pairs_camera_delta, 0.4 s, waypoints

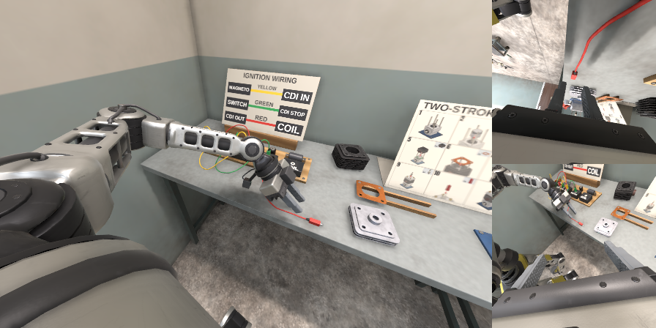R 321 125 61, -38 6 92, 89 -25 38, 110. L 148 111 463, 65 73 21, 43 -59 69, 30. Base. Head 35 40. Camera 446, 0 -76 -64

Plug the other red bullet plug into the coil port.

R: position x=+0 y=+0 z=+0 | L: position x=+9 y=+14 z=+1 rotation rx=-0.1 ry=-0.1 rz=+0.1 | base forward=+0 left=+0 turn_left=+0.0
